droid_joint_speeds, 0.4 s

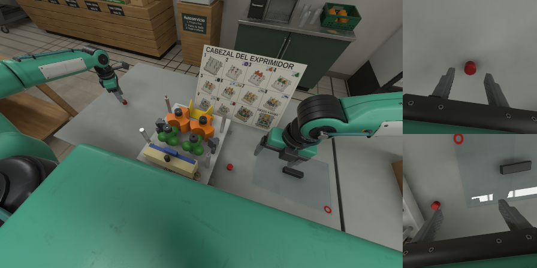R joints 118 39 -120 138 -84 66 -84, 369 -143 958, 0 1 -100, -7 -100 -1, 98. L joints 98 79 -113 88 92 -75 -42, 525 611 872, 0 0 -100, -77 -64 0, 52. Torso joints 610. Base. Camera 121 24 1388, 51 17 -84, 32 -95 0

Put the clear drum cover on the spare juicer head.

[-0.22, 0.66, -0.22, -0.06, -0.39, 0.11, -0.57, 0.11, 0.00, 0.00, 0.00, 0.00, 0.00, 0.00, 0.00, 0.53, 0.000, 0.000, 0.000, 0.000]
